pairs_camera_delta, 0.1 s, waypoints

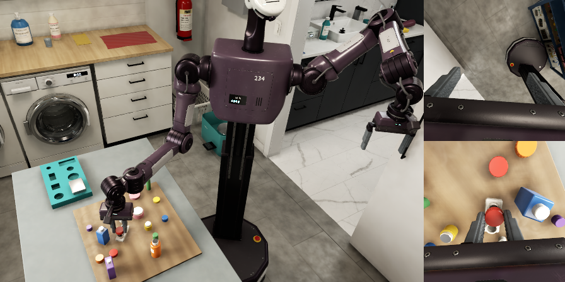R -346 331 1242, -5 82 57, -100 -2 -6, 30. L 557 21 1080, -6 80 60, -99 -11 5, 110. Base. Camera 1085, 5 -80 -60

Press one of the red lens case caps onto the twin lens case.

R: position x=+0 y=+7 z=+3 rotation rx=-4.5 ry=-0.2 rz=-0.2 grip=-30 | L: position x=+1 y=-1 z=+0 rotation rx=-0.1 ry=+0.0 rz=+0.0 | base forward=+0 left=+0 turn_left=+0.0
